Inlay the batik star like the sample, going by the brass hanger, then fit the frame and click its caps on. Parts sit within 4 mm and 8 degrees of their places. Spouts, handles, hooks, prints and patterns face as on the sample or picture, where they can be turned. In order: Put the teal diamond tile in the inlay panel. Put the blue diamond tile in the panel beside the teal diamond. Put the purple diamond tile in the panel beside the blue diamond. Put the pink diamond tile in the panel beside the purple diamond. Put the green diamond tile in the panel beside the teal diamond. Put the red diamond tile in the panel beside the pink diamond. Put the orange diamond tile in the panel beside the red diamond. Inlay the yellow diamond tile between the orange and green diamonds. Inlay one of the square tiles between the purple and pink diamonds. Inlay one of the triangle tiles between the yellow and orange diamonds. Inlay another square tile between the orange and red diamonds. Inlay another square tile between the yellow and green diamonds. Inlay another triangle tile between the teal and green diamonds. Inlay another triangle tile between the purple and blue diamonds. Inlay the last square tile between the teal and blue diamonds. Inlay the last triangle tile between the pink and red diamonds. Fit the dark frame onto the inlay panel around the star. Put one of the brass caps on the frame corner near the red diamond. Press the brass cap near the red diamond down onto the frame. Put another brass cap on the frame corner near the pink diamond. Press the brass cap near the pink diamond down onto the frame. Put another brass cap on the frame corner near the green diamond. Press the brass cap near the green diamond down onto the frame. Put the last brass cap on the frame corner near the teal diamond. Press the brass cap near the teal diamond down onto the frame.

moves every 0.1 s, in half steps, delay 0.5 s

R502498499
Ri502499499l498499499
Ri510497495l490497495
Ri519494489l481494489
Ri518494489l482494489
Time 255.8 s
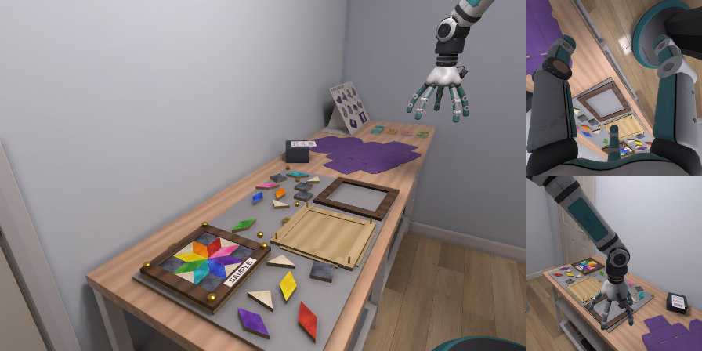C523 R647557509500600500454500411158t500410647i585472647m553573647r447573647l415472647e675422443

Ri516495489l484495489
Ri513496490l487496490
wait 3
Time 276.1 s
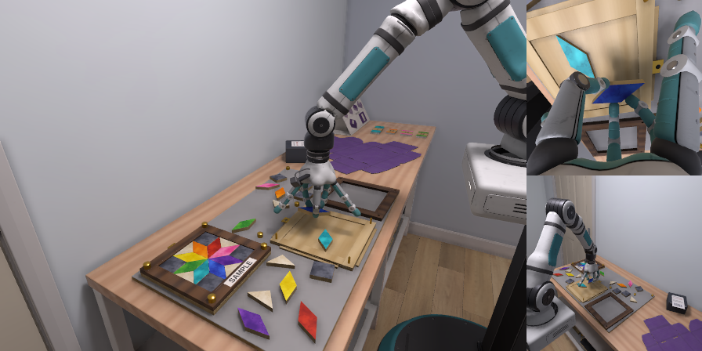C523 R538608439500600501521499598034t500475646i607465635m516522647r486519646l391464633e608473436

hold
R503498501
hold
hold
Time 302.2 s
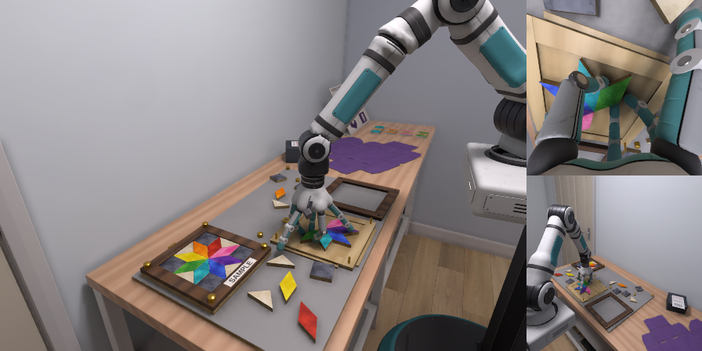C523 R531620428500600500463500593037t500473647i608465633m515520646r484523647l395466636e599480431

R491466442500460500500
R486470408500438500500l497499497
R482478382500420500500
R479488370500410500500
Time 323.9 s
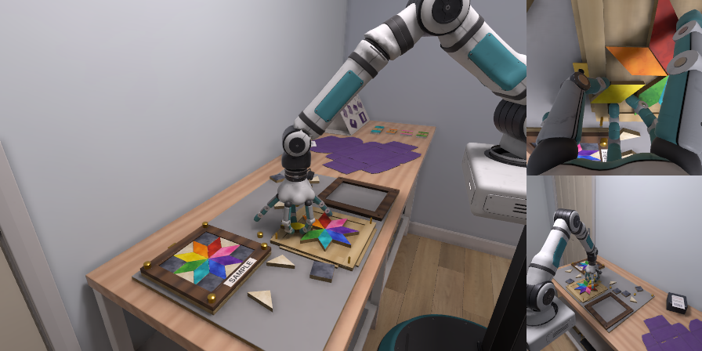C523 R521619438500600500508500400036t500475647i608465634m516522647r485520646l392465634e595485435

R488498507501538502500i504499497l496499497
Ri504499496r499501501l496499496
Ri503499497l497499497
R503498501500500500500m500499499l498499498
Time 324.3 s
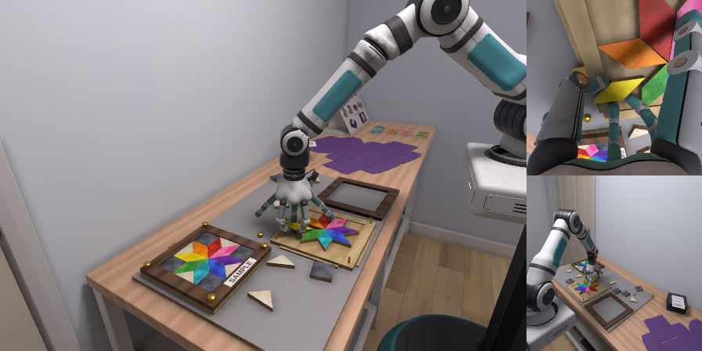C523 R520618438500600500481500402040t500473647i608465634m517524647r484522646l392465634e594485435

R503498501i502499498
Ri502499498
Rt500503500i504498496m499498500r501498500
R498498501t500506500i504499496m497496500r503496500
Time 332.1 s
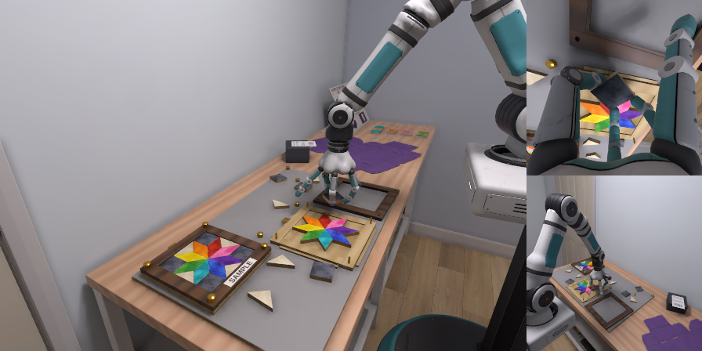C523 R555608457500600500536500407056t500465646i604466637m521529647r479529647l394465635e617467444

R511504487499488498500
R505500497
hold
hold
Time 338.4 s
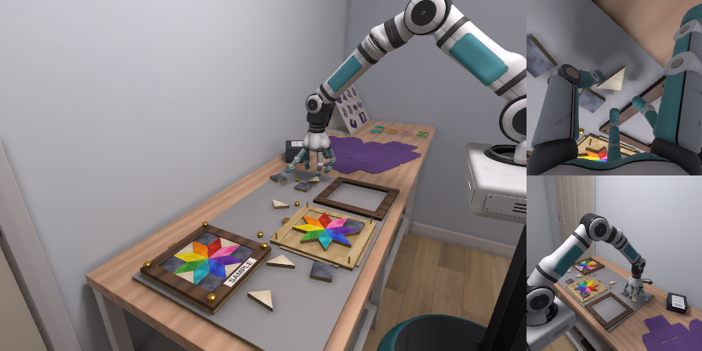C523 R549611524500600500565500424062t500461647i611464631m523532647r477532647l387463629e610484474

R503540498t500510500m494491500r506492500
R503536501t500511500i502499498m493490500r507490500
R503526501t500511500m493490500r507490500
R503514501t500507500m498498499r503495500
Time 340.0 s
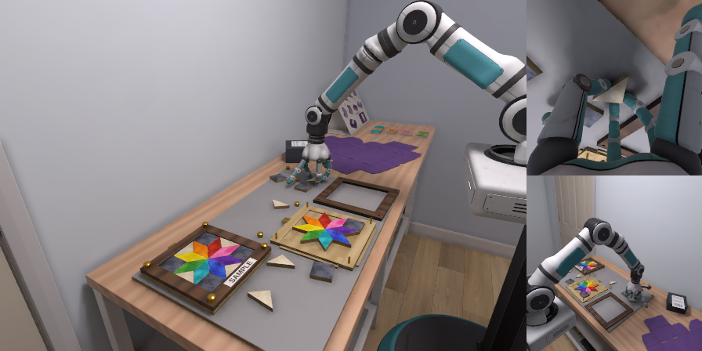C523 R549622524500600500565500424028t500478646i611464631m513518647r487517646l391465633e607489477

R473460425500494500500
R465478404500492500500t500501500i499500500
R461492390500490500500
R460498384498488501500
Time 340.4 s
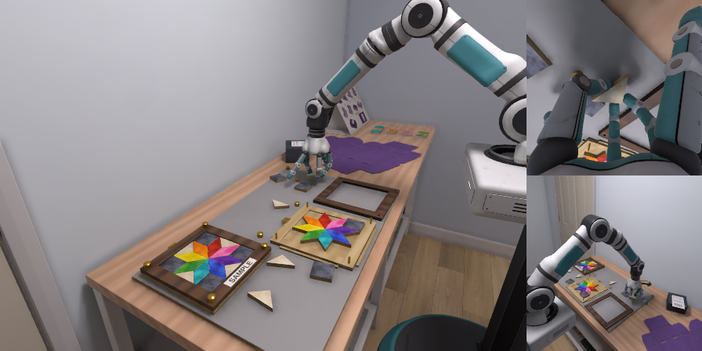C523 R548614522500600500566500425028t500478646i610465632m513518647r487518646l393465635e609486475

R458498385498488501500i502499498r501499500
R458500385499488498500
R458500385500488500500
R461504386498490501500
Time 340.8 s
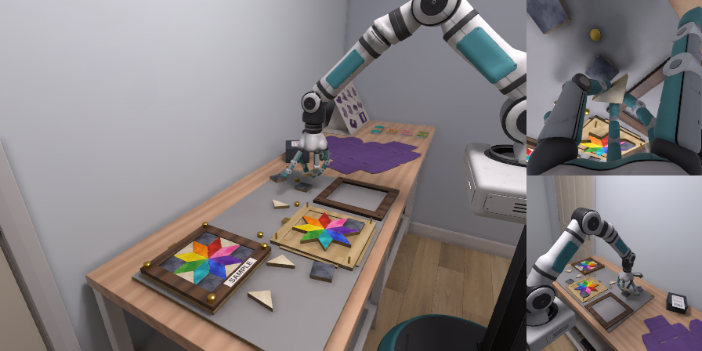C523 R542607504500600500570500429028t500478646i608465633m513518647r487518646l393465635e610479465

R463508389498490501500
R465516400498490501500
R470520415498492501500
R478518441498494501500
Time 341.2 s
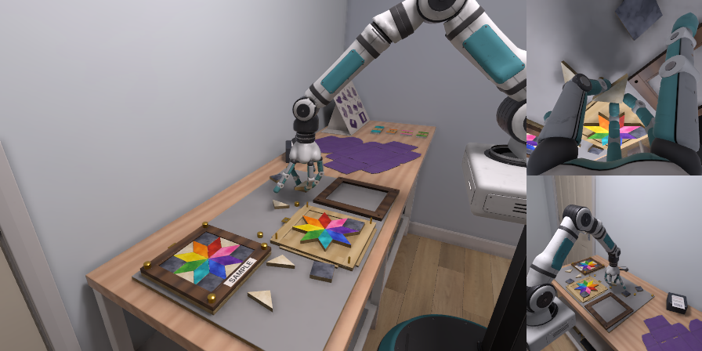C523 R532607478500600501576500436028t500478647i606466636m513518647r487517646l393465635e605478454

R490512464
R498504485498498501500
hold
hold
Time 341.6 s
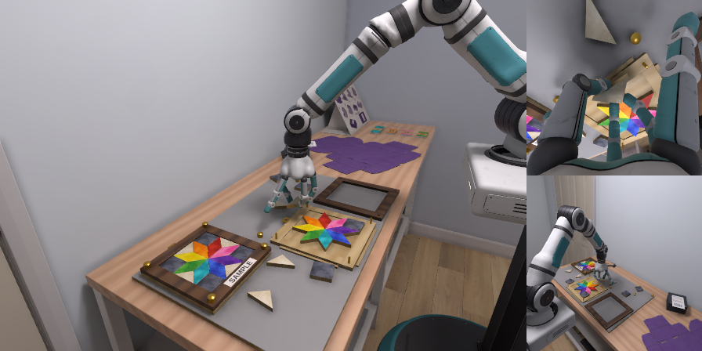C523 R523610455500600500581500442028t500478647i606465635m513518647r487517646l393465635e600480443

hold
hold
hold
R502498503
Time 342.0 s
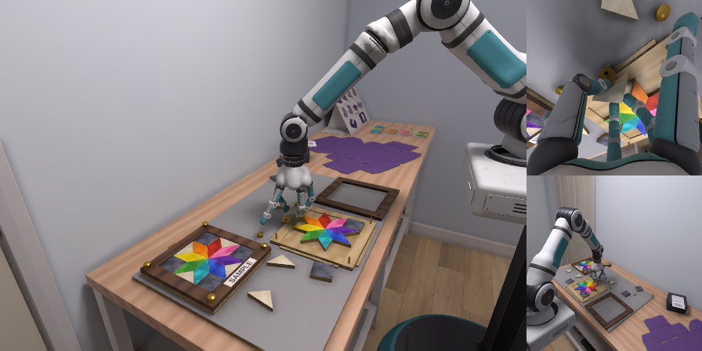C523 R521613448500600500583500444028t500478647i606465635m513518647r487517646l393465635e597483439

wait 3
R504508500
R505518501500498500500
R503520501
R501518502
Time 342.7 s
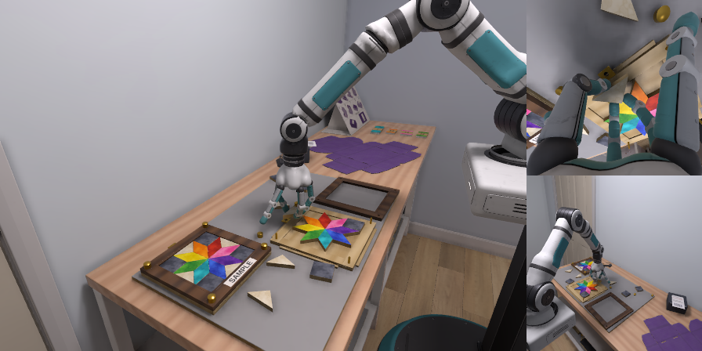C523 R521613448500600500583500444028t500478647i606465635m513518647r487517646l393465635e597483440

R503514501
R503508501
hold
hold
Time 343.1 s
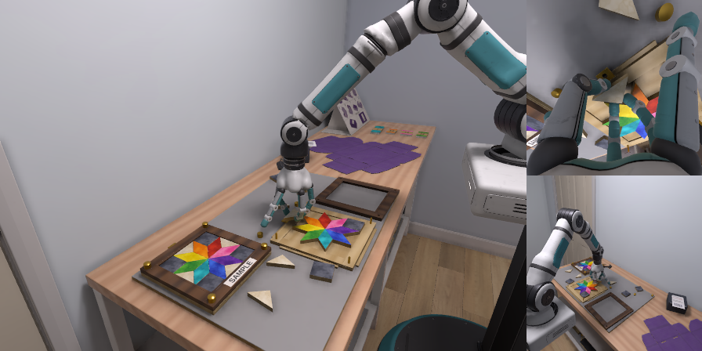C523 R521616448500600500583499444028t500478647i606465635m513518647r487517646l393465635e596484440

hold
R503498501i502499498m500499500l499499499
R503500501t500499500i501500500m500499500l499500500
Rm500501500r500501500
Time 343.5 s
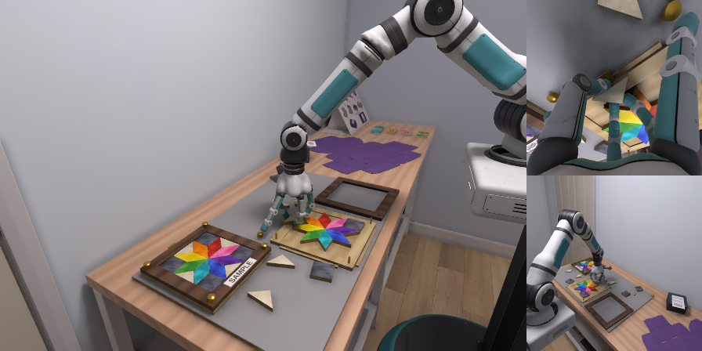C523 R521619448500600500583500444028t500478647i606465635m513518647r487517646l393465635e595485440

R503496501498498497500t500499500m500501500r499501500
R502492503493498488500t500499500i501500500m501502500r499502500l500500501
R502490503490496483500t500498500i498500502r498502500l502500502
R508492498490496487500i502499498r498502500l498499498
R517494490493498493500i504499496m501501500l496499496
R526496484i506498494l494498495
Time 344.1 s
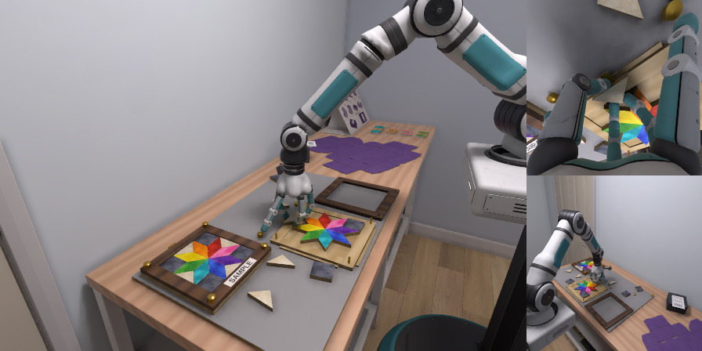C523 R521619448500600500583500444029t500477647i606466636m513518647r487517646l394466635e594486440

R528498485i506498495
R523498488r500501500l497499497
R515498493
R508498498
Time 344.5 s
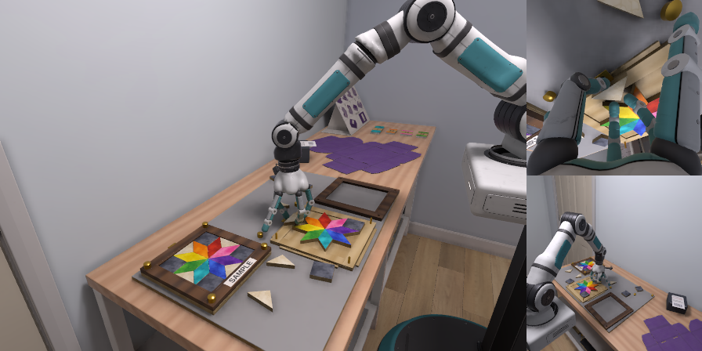C523 R522618448510599494584488447033t500475647i605466636m514520647r486519646l394465635e592488442

R504496500
R503488501
R501480502
R499474503503500505500
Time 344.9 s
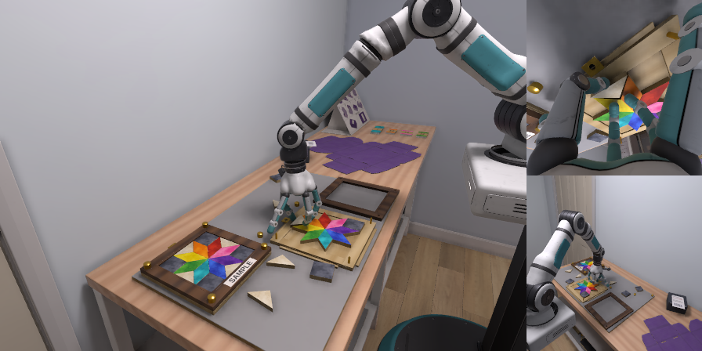C523 R527617445511599492584486447034t500475647i612463629m515521647r485520646l388464630e594486441

R501472502505502509500
R503480501504502507500
R503492501
hold
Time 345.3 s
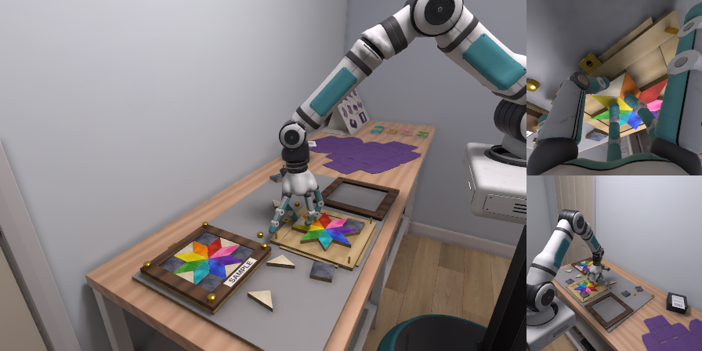C523 R527617444511599492584486447035t500475647i613463629m515521647r485521646l388464629e595485440

hold
R499494514501510502500t500497500m502503500r498502500
R497488534505522504500t500493500m504505500r496505500
R493482565506542506500t500490500m506508500r494508500
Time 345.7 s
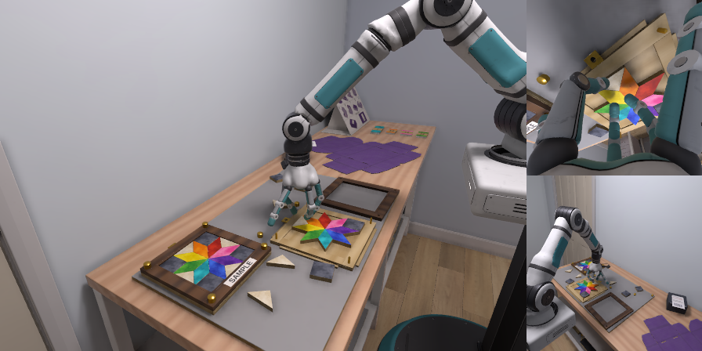C523 R527612444507600495584491446035t500475647i613463629m515521647r485521646l388464629e598481439

R490482591507560507500t500489500m507509500r493509500
R485484614506574506500t500489500m507510500r493510500
R481488626505584504500t500489500m507510500r493510500
R480492632503588501500t500488500m507510500r493510500
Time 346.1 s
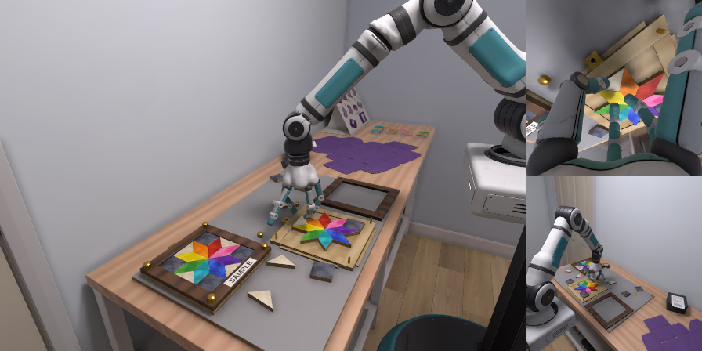C523 R527611446506600495582492444035t500474647i613463629m515521647r485521646l388464629e599481440

R481496631502588499500t500489500m507510500r493510500
R481498631503586501500t500492500
R481498631503586501500
R481502631500588500500
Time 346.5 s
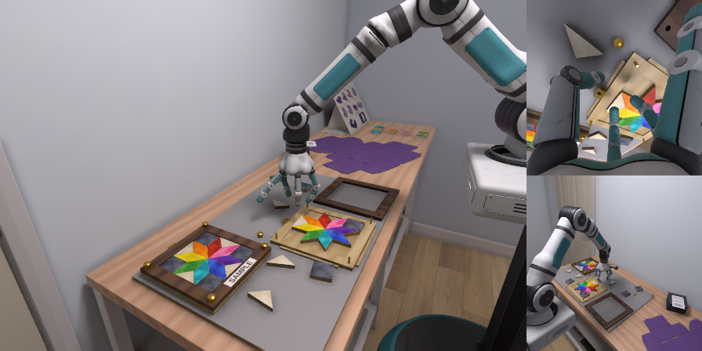C523 R524608464501600498551498414059t500462647i613463629m522530647r478530646l388464629e600481447

R480508629500586500500
R483512618503578501500
R488514599503566501500
R491510566501546502500
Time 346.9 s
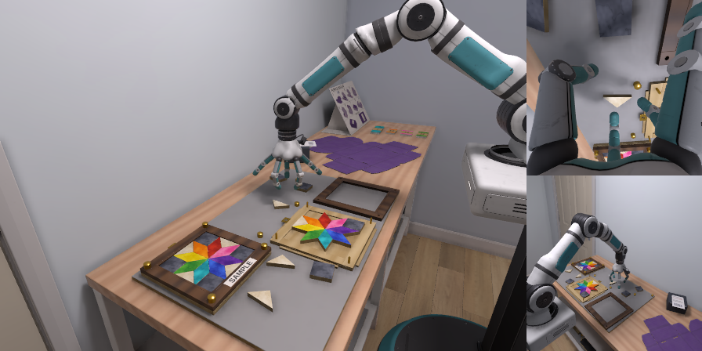C523 R519607494500600500487500401085t500449647i613463629m530541647r470541646l388464629e597489460

R496508540501526502500
R499502517503512501500
R500500504
hold
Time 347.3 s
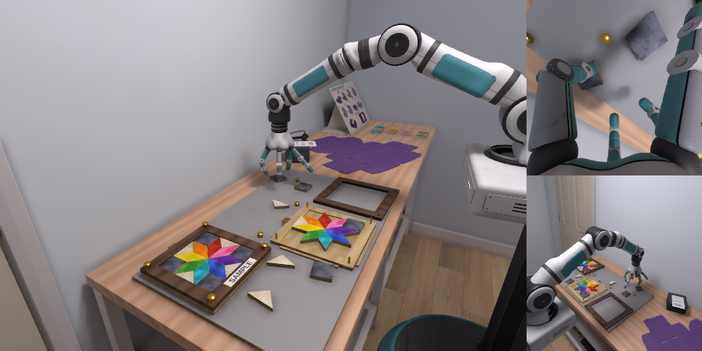C523 R514609522501600500430500429089t500447647i613463629m531543647r469542646l388464629e594504474

hold
hold
hold
hold
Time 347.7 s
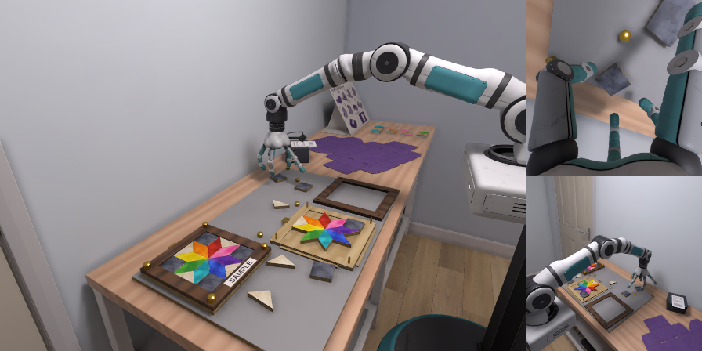C523 R513611532500600500414500448089t500447647i613463629m531543647r469543646l388464629e592513479

R502498499
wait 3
R503514498498500501500t500504500m498497500r502497500
R503532498t500507500m496494500r504494500
R503540501t500510500m494491500r506492500
R503536501t500511500m493490500r507491500
R504526500t500512500m493490500r507490500
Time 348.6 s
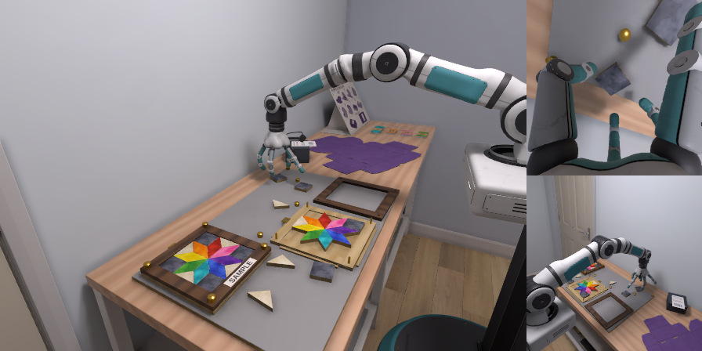C523 R512612532500600501414500448089t500447647i613463629m531543647r469543646l388464629e592513479

R502512499t500511500m493491500r507490500
R502504499t500503499i499500501m498497499r501498500l501500501
Rt500502499i498501502m498498499r501499500l503501503
Rt500502499i497501503
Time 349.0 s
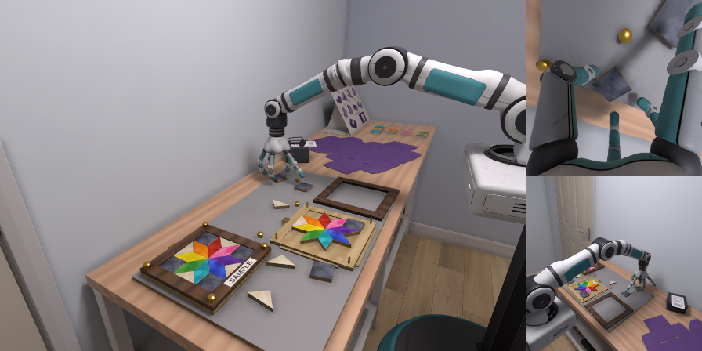C523 R512617532500600500414500448078t500453647i613463629m528538647r472538646l388464629e591516479

Rt500504499m499497499r501498499l504501504
Ri498501502l504501504
hold
R503496501l501500500
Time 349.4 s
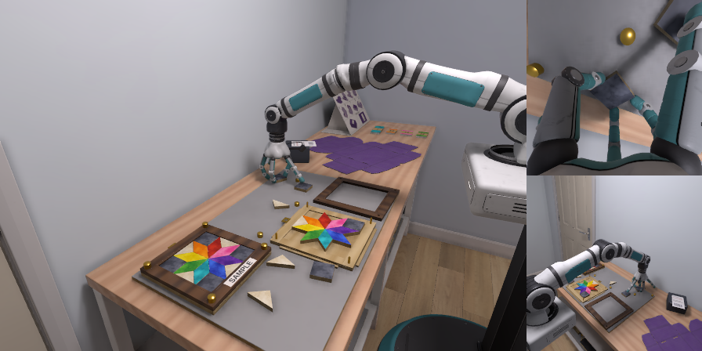C523 R512621532500600500414500448055t500464647i613463629m521529647r479529647l388464629e591518480

R503482501l499500499
R502466499500502500500
R504450488500506500500l501501501
R508440471500512500500
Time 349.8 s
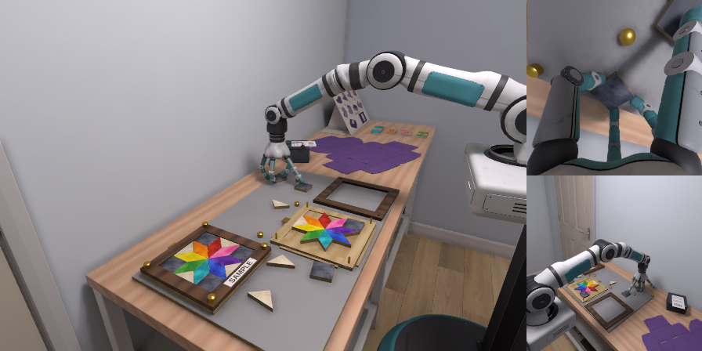C523 R512622532500600500414500448055t500465646i610464632m521529646r479529646l391464633e591519480

R518444442500524500500
R525458414500538500500
R531478390500548500500
R536492375500554500500
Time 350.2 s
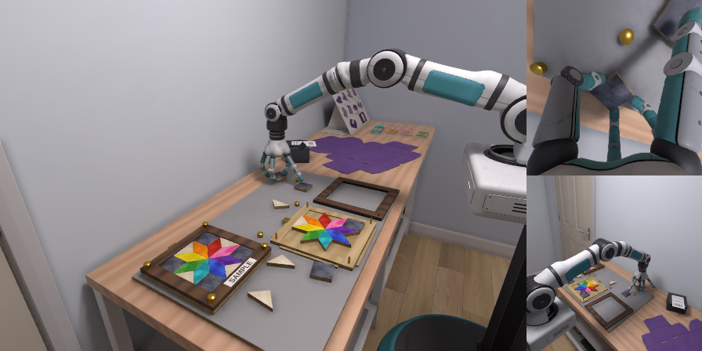C523 R513618532500600500414500449055t500465646i609465633m521529646r479529646l392465633e591517479

R539498368499558498500
R538498367497558499500
R538504367498558501500
R539510371500558500500
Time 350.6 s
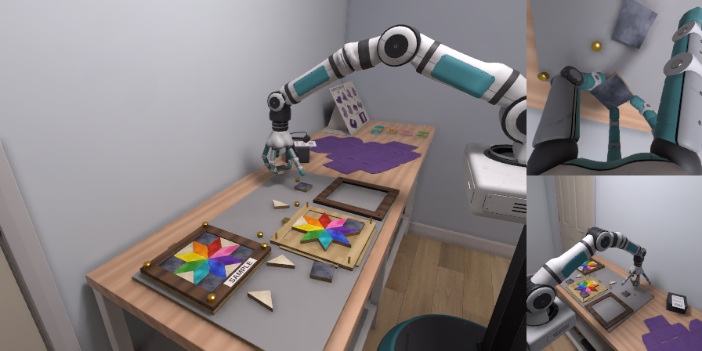C523 R516607520500600500406500465055t500465646i609465633m521529646r479529646l394466635e595500472

R535518385499552498500
R528522403497544499500
R520518434497532499500
R514512461498518501500
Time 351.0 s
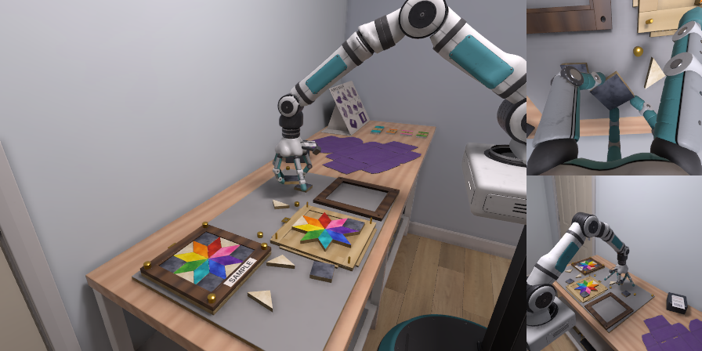C523 R523607491500600500400500508055t500465646i609465633m521529646r479529646l394466635e600485458

R507506481498508501500
hold
hold
hold
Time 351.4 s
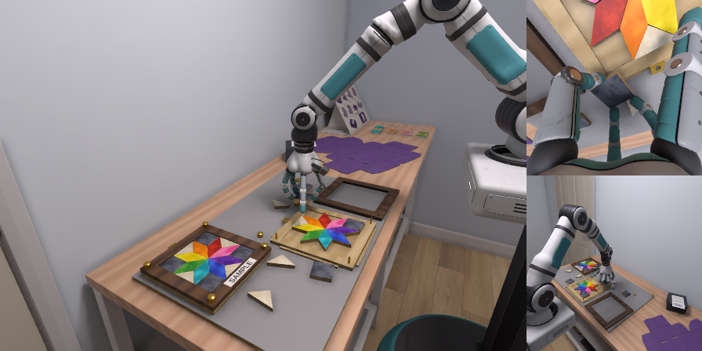C523 R531611465500600501411499546055t500465646i609465633m521529646r479529646l394466635e603478447

hold
hold
R504498502
hold
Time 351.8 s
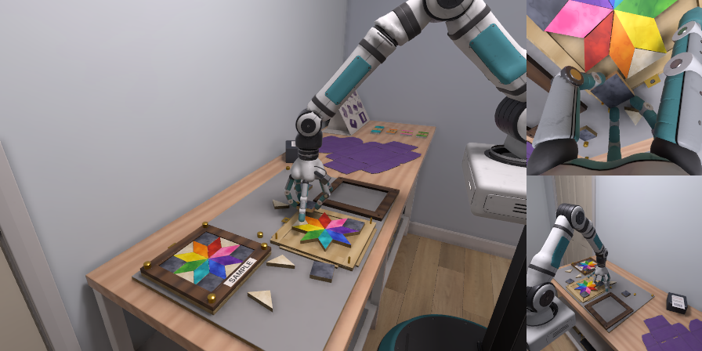C523 R532613460500600500415500553055t500465646i609465633m521529646r479529646l394466635e603478445

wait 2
R501506502502502499500
R502514503503502501500
R502518503
R504518502
R503514501
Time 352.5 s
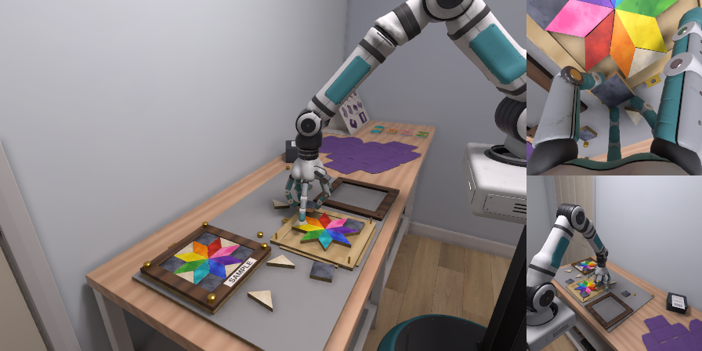C523 R532613460500600500415500553055t500465646i609465633m521529646r479529646l394466635e603478445

R503508501
hold
hold
hold
